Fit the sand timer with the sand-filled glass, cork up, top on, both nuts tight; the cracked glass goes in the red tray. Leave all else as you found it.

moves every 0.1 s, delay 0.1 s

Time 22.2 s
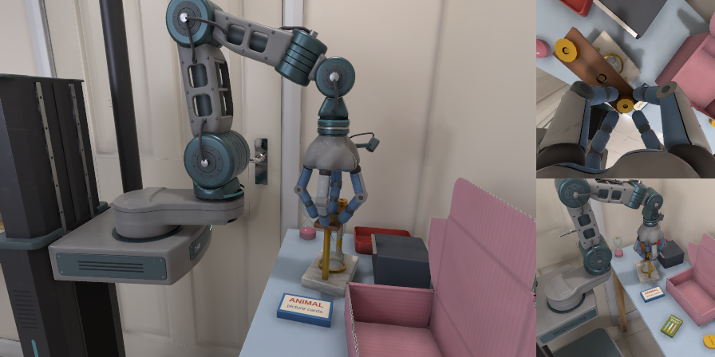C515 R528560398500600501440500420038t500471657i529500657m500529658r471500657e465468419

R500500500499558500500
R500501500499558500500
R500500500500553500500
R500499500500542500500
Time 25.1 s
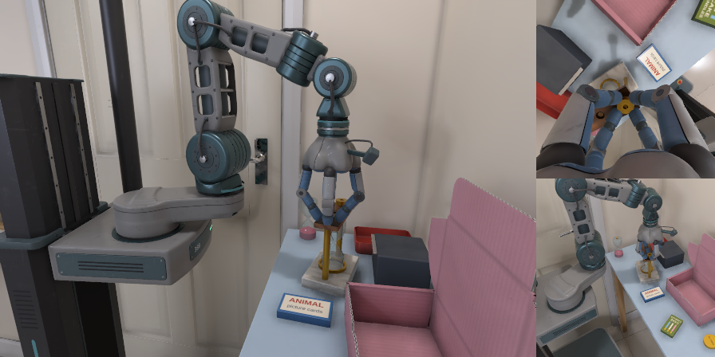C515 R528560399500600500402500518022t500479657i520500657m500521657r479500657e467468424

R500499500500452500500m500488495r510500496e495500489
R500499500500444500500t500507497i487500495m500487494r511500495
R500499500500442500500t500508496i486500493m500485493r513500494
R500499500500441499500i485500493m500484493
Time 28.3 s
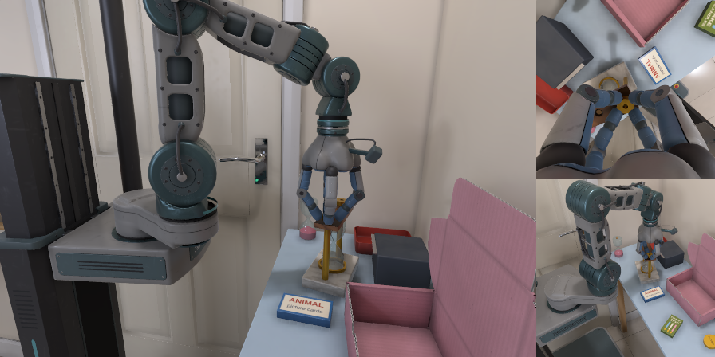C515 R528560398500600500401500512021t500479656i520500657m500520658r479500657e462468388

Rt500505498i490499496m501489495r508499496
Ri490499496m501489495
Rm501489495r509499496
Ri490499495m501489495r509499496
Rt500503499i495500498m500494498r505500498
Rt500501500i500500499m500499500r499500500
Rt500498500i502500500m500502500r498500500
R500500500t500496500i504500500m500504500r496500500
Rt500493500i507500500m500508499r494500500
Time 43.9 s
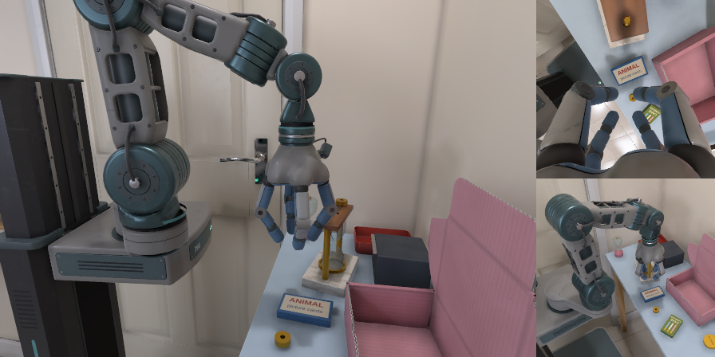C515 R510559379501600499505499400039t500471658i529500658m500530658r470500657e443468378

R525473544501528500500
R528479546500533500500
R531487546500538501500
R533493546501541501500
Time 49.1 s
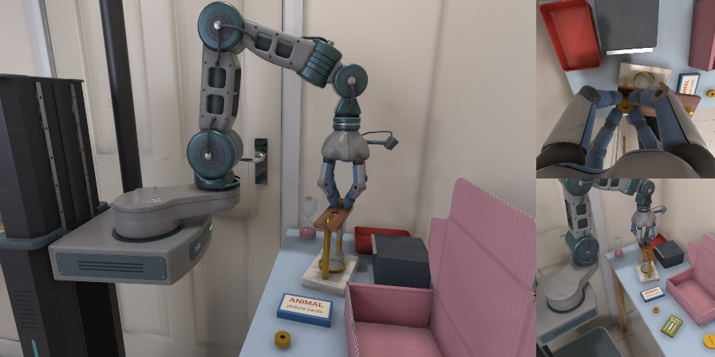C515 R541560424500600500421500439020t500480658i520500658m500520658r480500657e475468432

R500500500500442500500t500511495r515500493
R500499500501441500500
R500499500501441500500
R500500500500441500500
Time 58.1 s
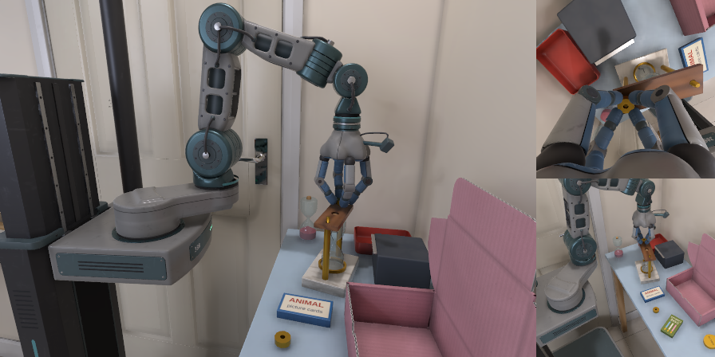C515 R541560424500600500400500494020t500480657i520500657m500520657r480500657e475468434

R500499500500452500500
R500499500500444500500
R500499499500442499500
R500499499500442500500
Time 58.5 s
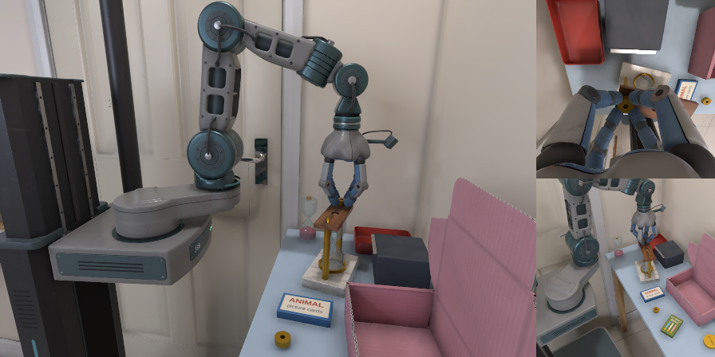C515 R541560424500600500421500439020t500480657i520500657m500520657r480500657e475468432

R500499500500441500500
R500499500500441500500
R500499500500441500500
R500499500500442500500
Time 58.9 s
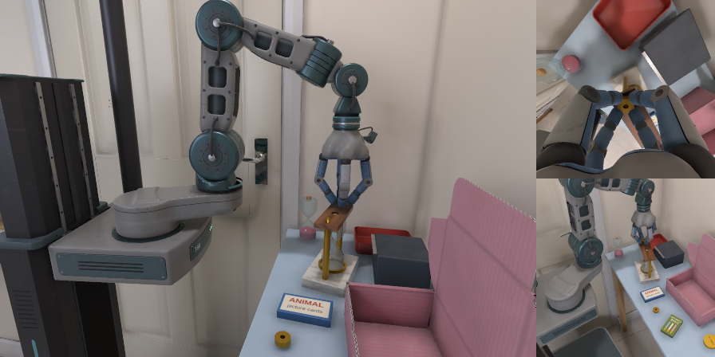C515 R541560424500600500494500400020t500480657i520500657m500520657r480500657e474468428

R500499500500442500500
R500499500500441500500
R500499500500441501500
R500499500500442501500
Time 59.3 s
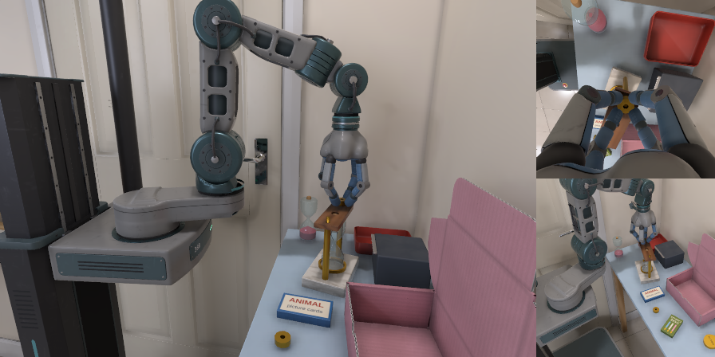C515 R541560424501600500579499438020t500480657i520500657m500520657r480500657e474468422

R500499500500442500500
R500499500500441500500
R500499500500441500500
R500499500500442501500
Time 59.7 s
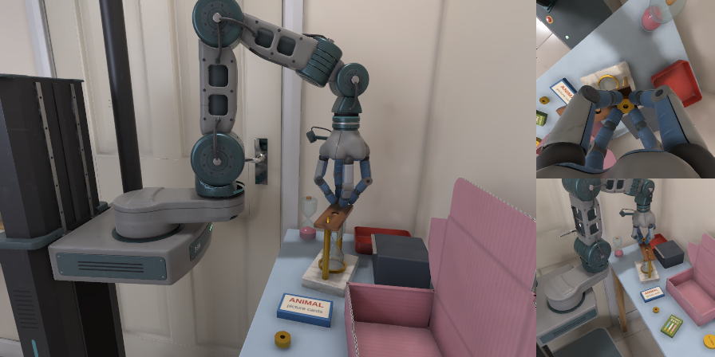C515 R541560423500600500598500519020t500480657i520500657m500520657r480500657e474468417

R500499500500442500500
R500499500500441500500
R500499500500441500500
R500499500500442500500
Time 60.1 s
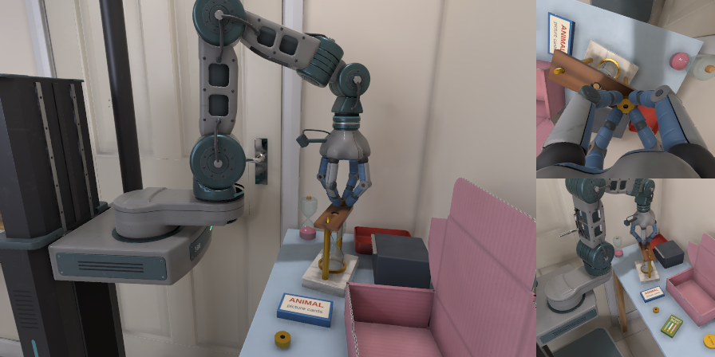C515 R541560423500600500550500586020t500480657i520500657m500520657r480500657e475468412

R500499500500442500500
R500499500500441500500
R500499500500441500500
R500499500500442500500
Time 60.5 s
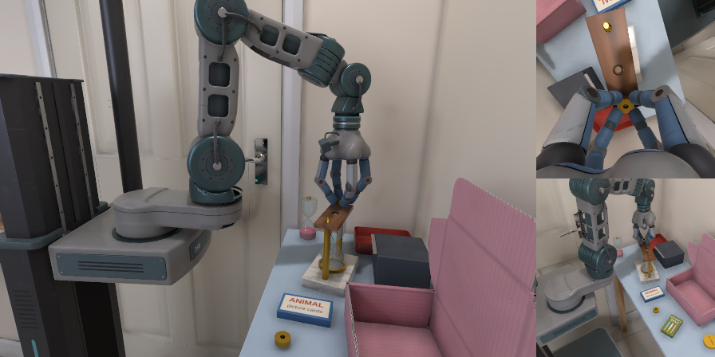C515 R541560423500600500468500595020t500480657i520500657m500520657r480500657e476468408

R500499500500442500500
R500499500500441500500
R500499500500441499500
R499499500500447499500
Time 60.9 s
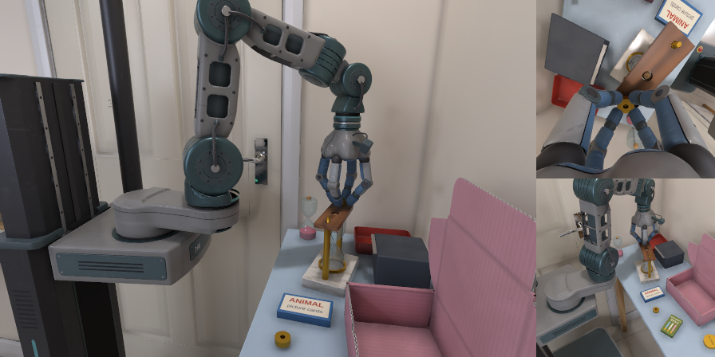C515 R541560424500600500408500538020t500480657i520500657m500520657r480500657e477468404

R500499500500458500500
R500499500500472500500
R500499500501487500500
hold
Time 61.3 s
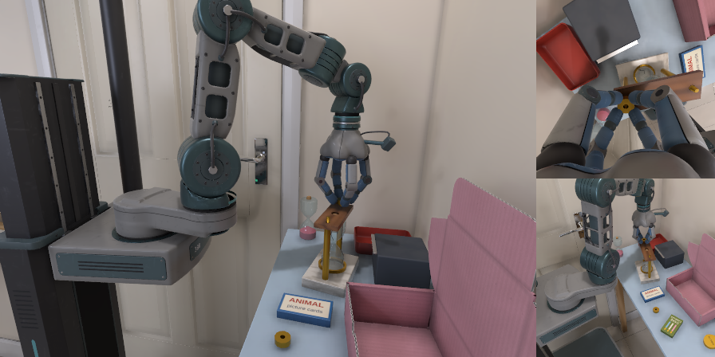C515 R541559424500600500401500488020t500480657i520500657m500520657r480500657e477468403

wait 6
Rt500505498i492500497m500492497r507500497
Rt500501500i499500500m500499500r499500500
Rt500498500i502500500m500502500r498500500
Rt500496500i504500500m500504500r496500500
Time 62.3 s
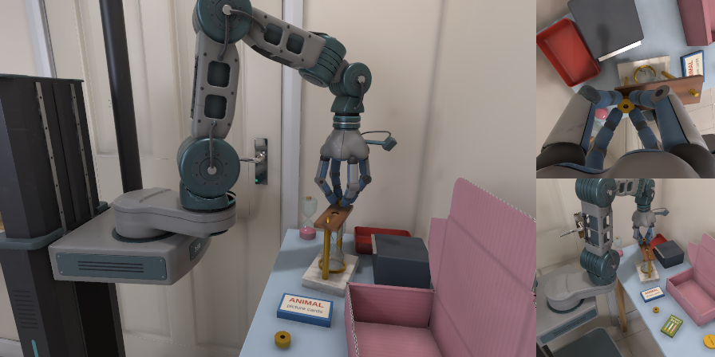C515 R541559424500600500401500485022t500480658i521500658m500521658r479500657e477468402

Rt500492499i508500499m500508499r493500499
Rr493500500
Rt500495500
Ri502500500m500501500
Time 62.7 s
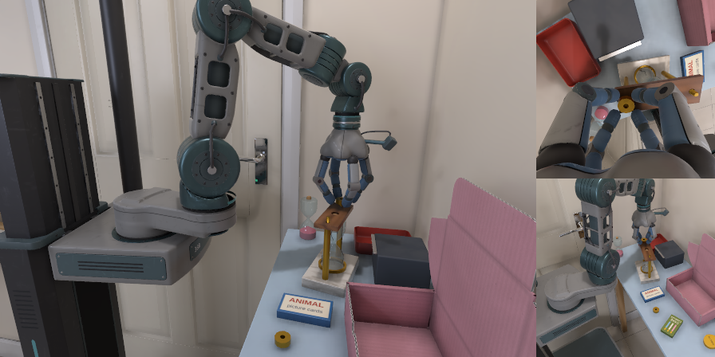C515 R541559424500600500401500485036t500473657i527500657m500528657r473500657e477468402

R500500500500507500500
R500500500500519500500
R500500500500534500500
R500499500500547500500
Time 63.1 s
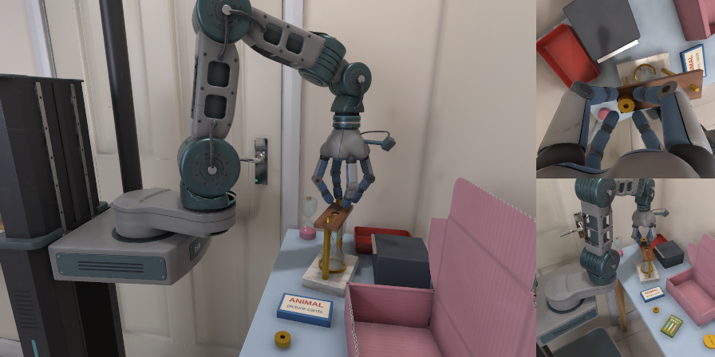C515 R541559424500600500400500504039t500471657i529500657m500529657r471500657e477468403

R500499500500555500500
R500500500500558501500
R500501500500558501500
R500500500500558500500
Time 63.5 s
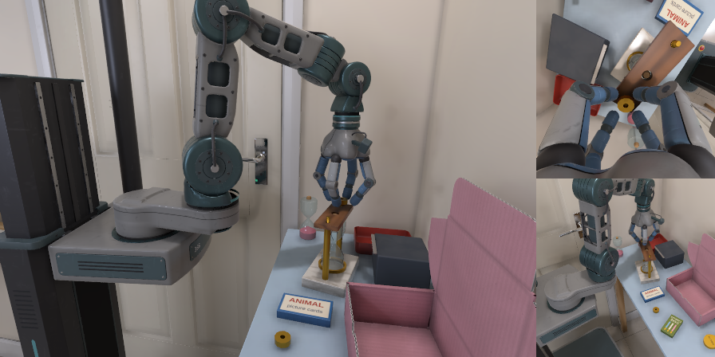C515 R541559424500600500425500566039t500471657i529500657m500529657r471500657e476468405

R500499500500558500500
R499500500500558500500
R500500500500558501500
R500500500500557501500
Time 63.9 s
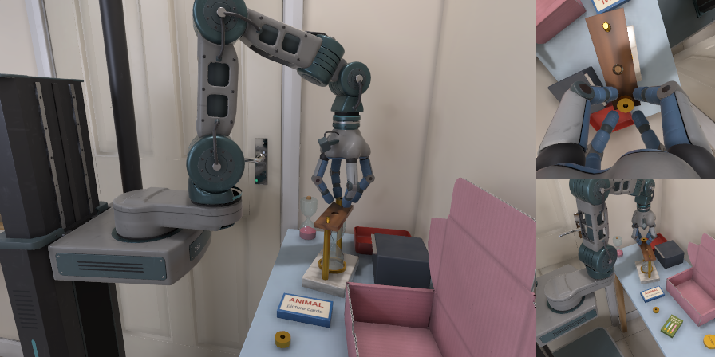C515 R541559424501600500511500599039t500471657i529500657m500529657r471500657e475468410

R500500500500557500500
R500500500500558500500
R500500500500558500500
R500500499500558500500
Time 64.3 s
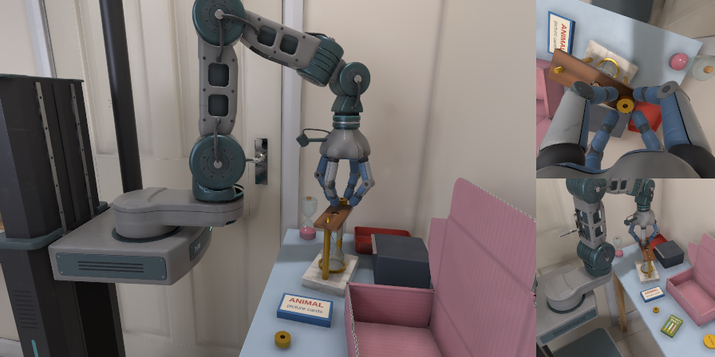C515 R541559424500600500581500558039t500471657i529500657m500529657r471500657e474468414

R500500499500558500500
R500500500500558500500
R500500500500558500500
R500500500500557500500
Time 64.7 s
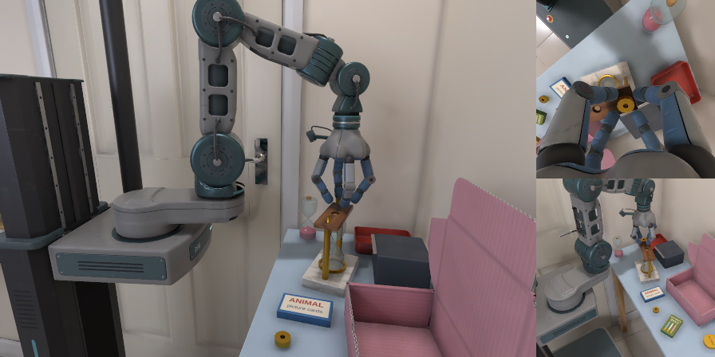C515 R541559424500600500597500478039t500471657i529500657m500529657r471500657e474468420

R500499500500557500500
R500500500500558500500
R500500500500558500500
R500500500500558500500
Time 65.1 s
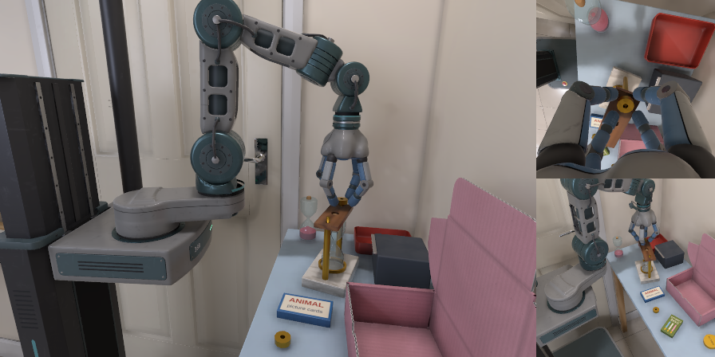C515 R541559424500600500548500412039t500471657i529500657m500529657r471500657e474468425

R500500500500558500500
R500500500500558500500
R500500500500557500500
R500499500500557500500
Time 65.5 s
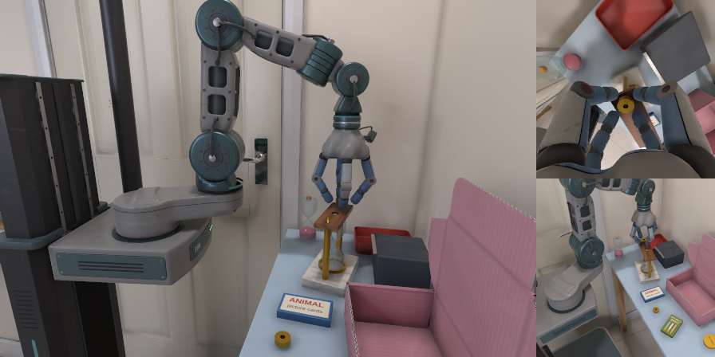C515 R541559424500600500466500406039t500471657i529500657m500529657r471500657e474468429

R500500500500558500500
R500500500499558500500
R500500500499552500500
R500500500500542500500
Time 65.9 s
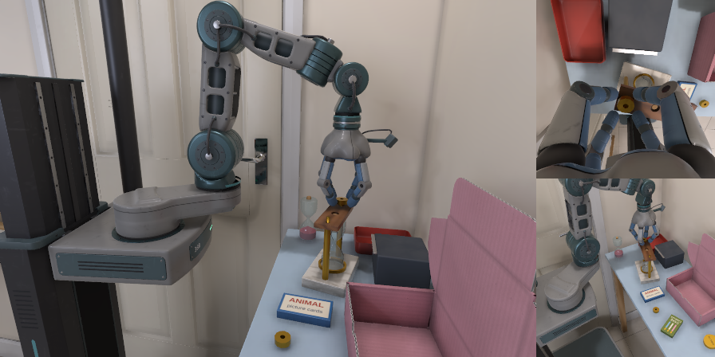C515 R541559424500600500408500462039t500471657i529500657m500529657r471500657e474468433

R500500499500528500500
hold
R500500500500503500500
hold
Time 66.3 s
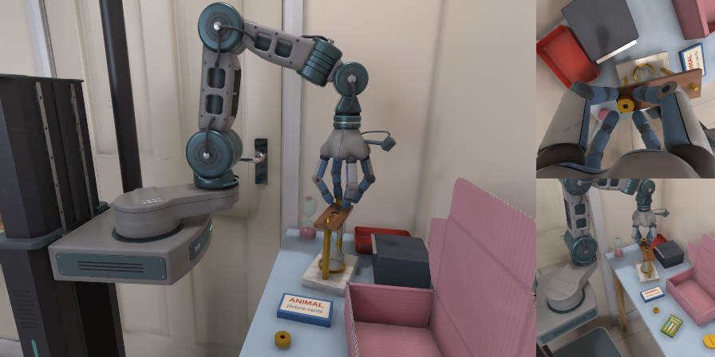C515 R541559424500600500400500494039t500471657i529500657m500529657r471500657e475468434

hold
hold
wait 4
Rt500504500i496500500m500496500r505500500
hold
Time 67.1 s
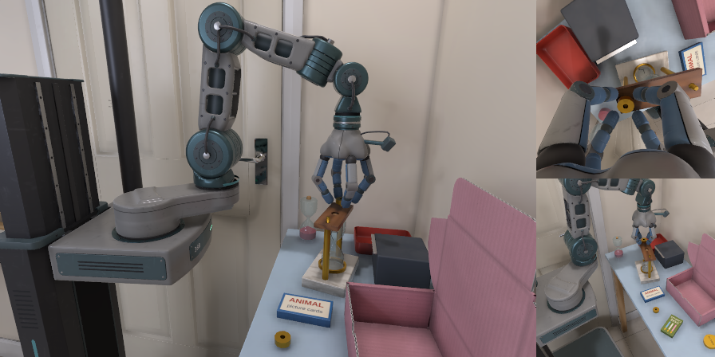C515 R541559423500600500400500495038t500471657i529500657m500529657r471500657e475468434

Rt500504500i496500500m500496500
Rt500504500i496500500m500496500r505500500
Rt500504500i496500500m500496500r505500500
Rt500505500i496500500m500496500r505500500
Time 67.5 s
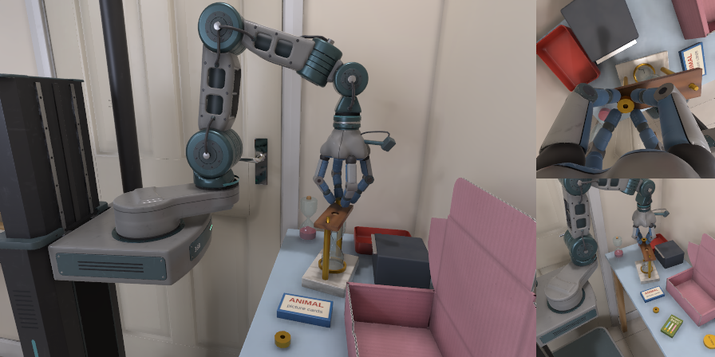C515 R541559423500600500400500494028t500476657i524500657m500524657r477500657e475468434

Rt500505500i496500500m500495500r501500500
Rt500499500i496500500m500501500r499500500
Rt500502499i497500499m500497498r505500498
Rt500506497i493500496m500491495r511500495
Rt500508496i491500495m500488495r513500494
Rt500507497r512500495
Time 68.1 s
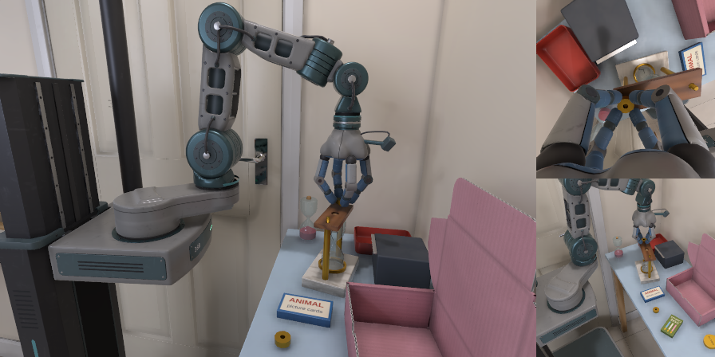C515 R541559424500600500400500494022t500480657i521500657m500521657r479500657e475468434

R500500500500493499500i491500496m500490496
R500500500500480499500
R500500500500465500500
R500500500500451500500
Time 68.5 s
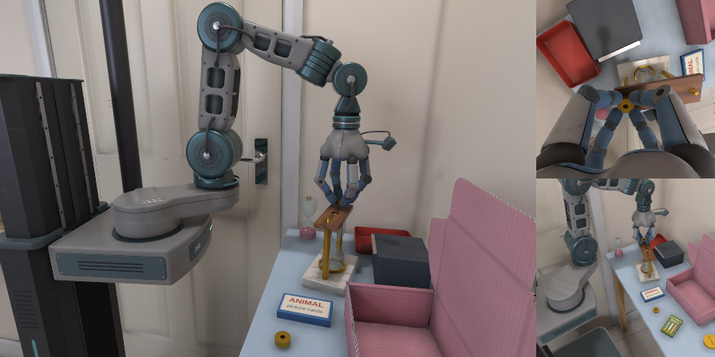C515 R541559424500600500403501475021t500480657i521500657m500521657r480500657e474468433

R500500500500443500500t500508497i489500495m500488495r513500494
R500500500500440500500t500509496i487500494m500486494r515500493
R500500500500439500500m500486493
R500500500500440500500
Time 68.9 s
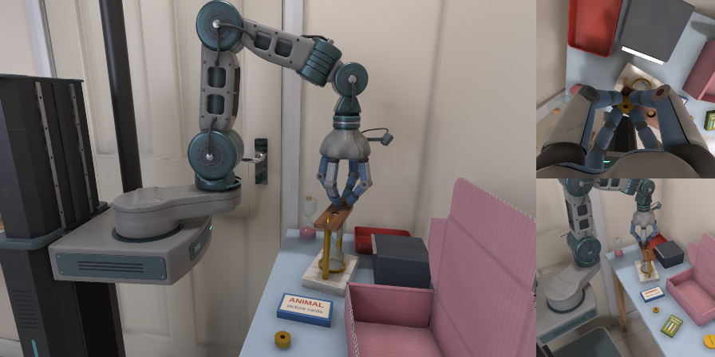C515 R541559424500600500452500412021t500480657i520500657m500520657r480500657e474468429

R500500500500440500500
R500500500500440500500
R500500500500440500500
R500500500500440500500
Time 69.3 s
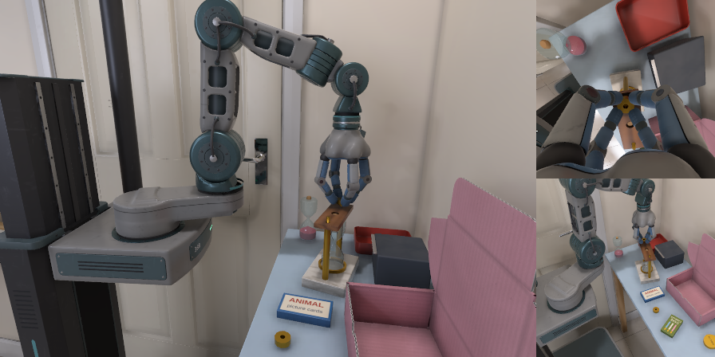C515 R541559424500600500526500404021t500480657i520500657m500520657r480500657e474468426

R500500500500440500500
R500500500500440500500
R500500500500440500500
R500500500500440501500
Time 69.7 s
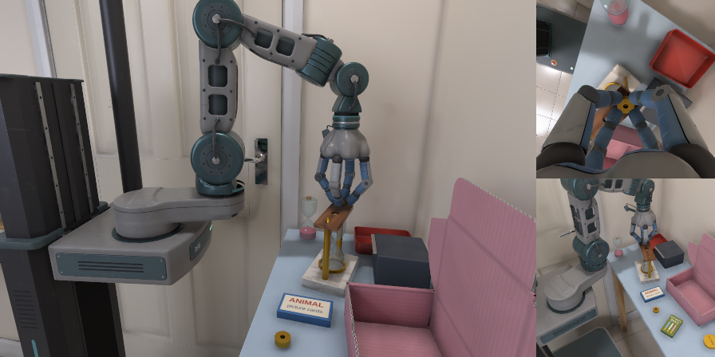C515 R541559424501600500595499468021t500480657i520500657m500520657r480500657e474468420

R500500500500440501500
R500500500500440500500
R500500500500440500500
R500500500500440500500
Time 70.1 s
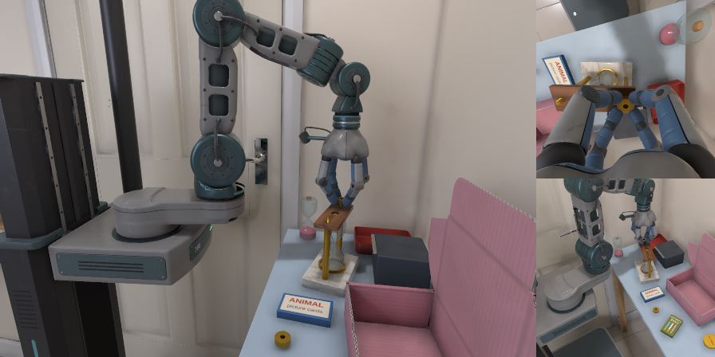C515 R541559423500600500585500553021t500480657i520500657m500520657r480500657e474468414

R500500500500440500500
R500500500500440500500
R500500500500440500500
R500500500500440500500
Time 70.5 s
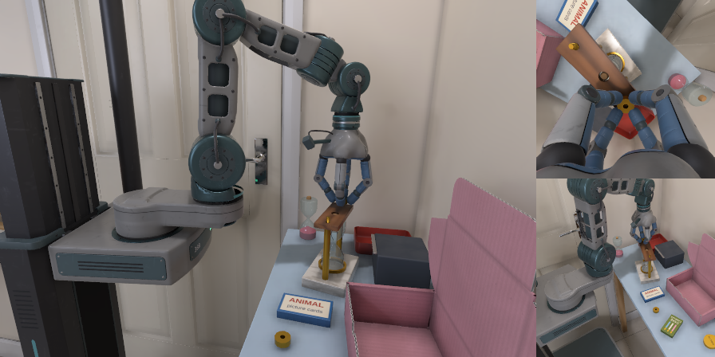C515 R541559423501600500525500597021t500480657i520500657m500520657r480500657e475468411

R500500500500440500500
R500500500500440500500
R500500500500443500500
R500500500500449500500
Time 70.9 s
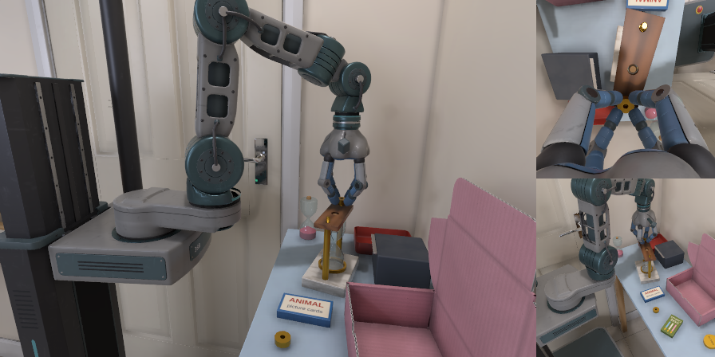C515 R541559424500600500441500581021t500480657i520500657m500520657r480500657e476468406

R500500500500457500500
R500500500500463500500
R500500500500469500500
R500500500500474500500
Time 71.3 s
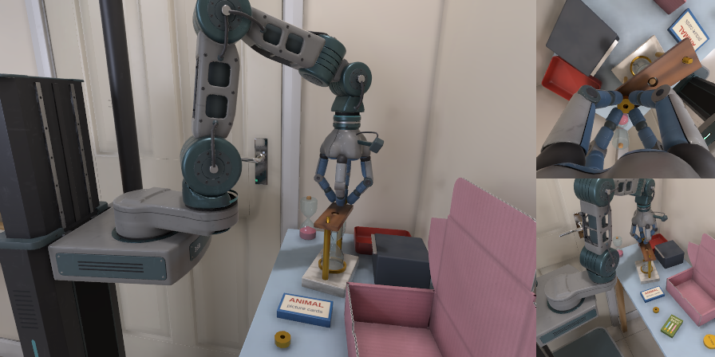C515 R541559424500600500403500523021t500480657i520500657m500520657r480500657e477468403

R500500500500479500500
R500500500500485500500
R500500500500491500500
R500499499
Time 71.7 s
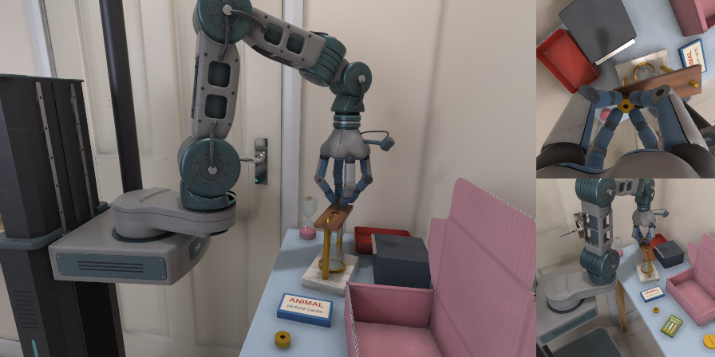C515 R541559424500600500400500495021t500480657i520500657m500520657r480500657e477468403

R500498500t500506497i491500496m499491496r511500495
R500496500m499491496
R500493500m499491496
R500491500m499490496
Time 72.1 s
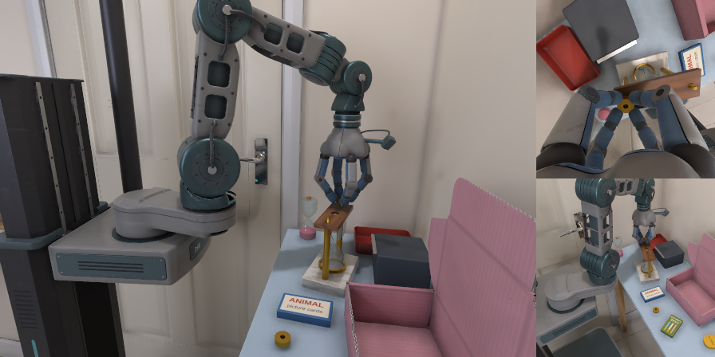C515 R541558424500600500400500494021t500480657i520500657m500521657r480500657e477468402

R500492500
hold
hold
hold
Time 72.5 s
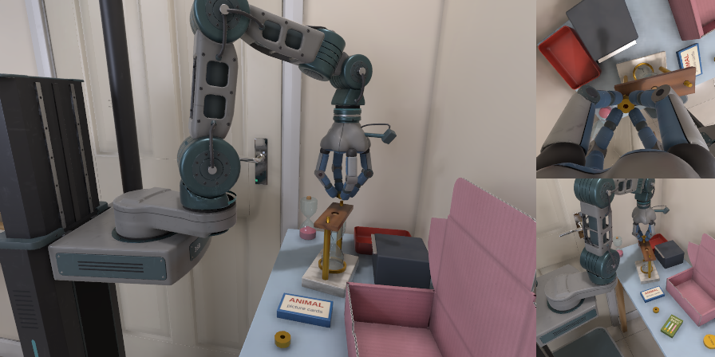C515 R541556424500600500400500494021t500480657i520500657m500521657r480500657e476468402

R499495500
R497490501500503500500
R493489504500510500500
R487492507500518500500
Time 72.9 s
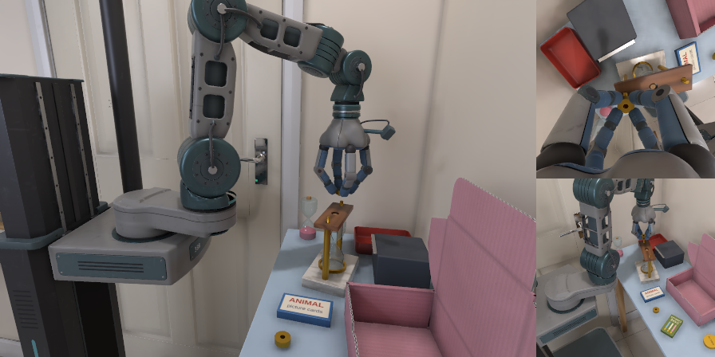C515 R540553424500600500400500497021t500480657i520500657m500521657r480500657e475468402

R479498511500527500500i490500495m499489495
R473504513500535500500t500507497i488500494m499488494r513500494
R470512515500540500500t500508496i487500494m499486493r515500493
R470520516500542500500t500509496i486500493m499486493
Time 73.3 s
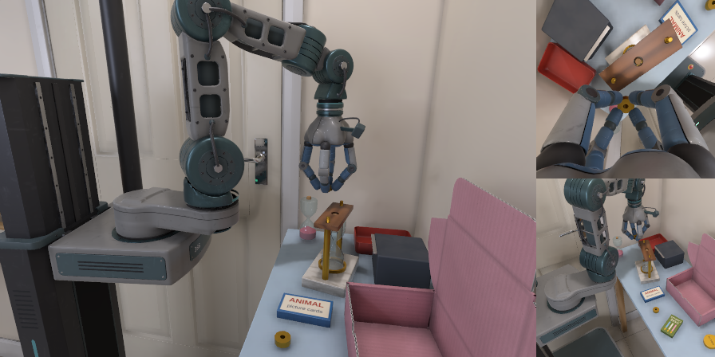C515 R531553429501600500408501539021t500480657i520500657m500520657r480500657e468468402

R474528515500539501500m499486493
R479536513501534501500m499486493
R485543510501529500500m499486493
R489548507500524500500
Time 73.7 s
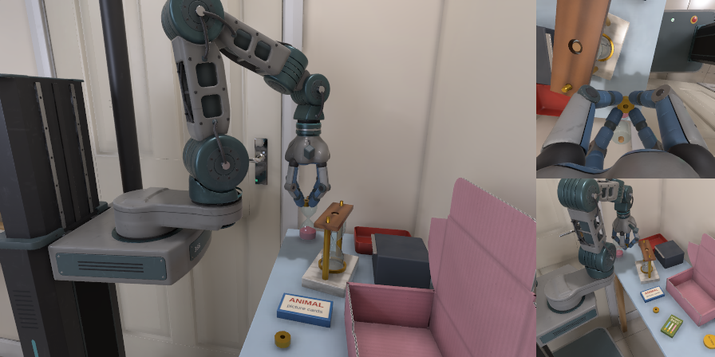C515 R520569435500600500445500583021t500480657i520500656m500520657r480500657e465468406

R493549505500520500500m499486493e531499513
R496548504500517500500m499486493e538501511
R497542501501514500500m499486493e536505511
R498535501501510500500m499486493e530507511
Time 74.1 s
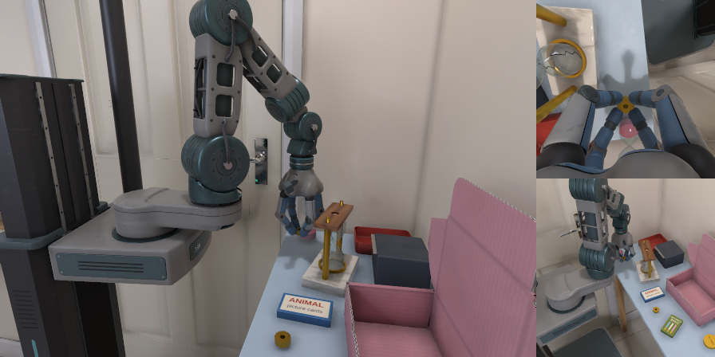C515 R518589437500600500468500595021t500480657i520500656m500520657r480500657e479469412

R500526500501506499500m499486493e523507508
R501519499m499486493e516507505
R500512500m499486493e510506502
R500507500500500500500m499486493e505504501
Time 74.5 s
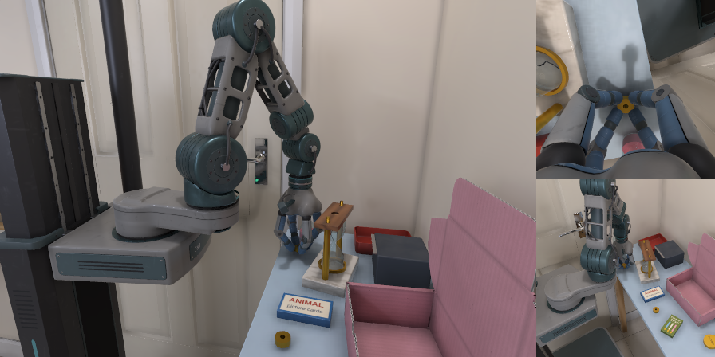C515 R518598437500600500473500596021t500480657i520500656m500520657r480500657e486471414

R500503500t500507497i489500495m498488495r513500494e502502500
Rt500505498i491500496m498490496r511500495
Rm498490496
Rm498490496
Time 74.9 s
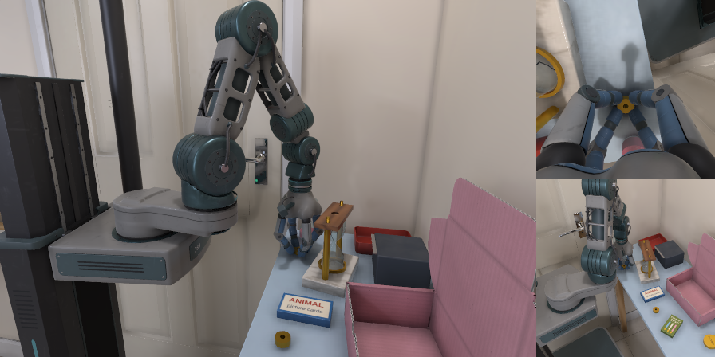C515 R518599437500600500473500596021t500480657i520500657m500520657r480500657e487472415

Rm498490496
Rt500503499i495500498m499495498r506500498
R500500500500502500500t500500499i499500500m500500499r501500500
R500500500500503500500t500498500i502500500m500502500r498500500
R500500500500504500500t500496500i504500500m500504500r496500500
R500497500t500489500i511500500m500511500r488500499e497501493
